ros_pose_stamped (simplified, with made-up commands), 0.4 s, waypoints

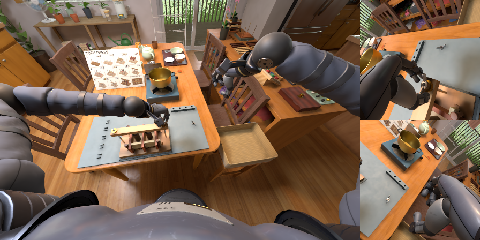R 518 -118 379, 0 0 -100, 90 43 0, 22, tips 17 21 106, 17 73 108, 6 44 74, -10 40 66, -21 39 60. L 472 126 198, -1 1 -100, -86 51 1, 30, tips 15 -24 124, 23 -69 125, 6 -68 125, -10 -40 66, -21 -39 59. Base. Camera 123 8 701, 59 5 -81, 8 -100 0
right_pose: {position: {x: 0.5179, y: -0.1178, z: 0.3789}, orientation: {x: 0.536, y: 0.844, z: 0.001, w: 0.002}}
right_gripper: {position: 0.0221}
right_thumb: {thumb_x: 0.0170, thumb_y: 0.0213, thumb_z: 0.1064}
right_index: {index_x: 0.0168, index_y: 0.0730, index_z: 0.1079}
right_middle: {middle_x: 0.0062, middle_y: 0.0437, middle_z: 0.0743}
right_ring: {ring_x: -0.0097, ring_y: 0.0400, ring_z: 0.0658}
right_little: {little_x: -0.0210, little_y: 0.0394, little_z: 0.0597}
left_pose: {position: {x: 0.4721, y: 0.1261, z: 0.1981}, orientation: {x: -0.497, y: 0.868, z: 0.006, w: 0.001}}
left_gripper: {position: 0.0297}
left_thumb: {thumb_x: 0.0154, thumb_y: -0.0240, thumb_z: 0.1245}
left_index: {index_x: 0.0235, index_y: -0.0691, index_z: 0.1253}
left_middle: {middle_x: 0.0063, middle_y: -0.0683, middle_z: 0.1250}
left_ring: {ring_x: -0.0098, ring_y: -0.0401, ring_z: 0.0658}
left_little: {little_x: -0.0213, little_y: -0.0389, little_z: 0.0595}
base: {forward: 0.0000, left: 0.0000, turn_left: 0.000}

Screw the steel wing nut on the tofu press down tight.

right_pose: {position: {x: 0.5183, y: -0.1192, z: 0.3783}, orientation: {x: 0.536, y: 0.844, z: 0.001, w: 0.001}}
right_gripper: {position: 0.0223}
right_thumb: {thumb_x: 0.0167, thumb_y: 0.0205, thumb_z: 0.1068}
right_index: {index_x: 0.0163, index_y: 0.0736, index_z: 0.1080}
right_middle: {middle_x: 0.0062, middle_y: 0.0437, middle_z: 0.0744}
right_ring: {ring_x: -0.0097, ring_y: 0.0400, ring_z: 0.0657}
right_little: {little_x: -0.0211, little_y: 0.0394, little_z: 0.0590}
left_pose: {position: {x: 0.4728, y: 0.1248, z: 0.1984}, orientation: {x: -0.261, y: 0.965, z: 0.004, w: 0.000}}
left_gripper: {position: 0.0305}
left_thumb: {thumb_x: 0.0146, thumb_y: -0.0228, thumb_z: 0.1250}
left_index: {index_x: 0.0240, index_y: -0.0684, index_z: 0.1257}
left_middle: {middle_x: 0.0063, middle_y: -0.0686, middle_z: 0.1250}
left_ring: {ring_x: -0.0102, ring_y: -0.0401, ring_z: 0.0654}
left_little: {little_x: -0.0209, little_y: -0.0390, little_z: 0.0591}
base: {forward: -0.0001, left: 0.0000, turn_left: 0.000}
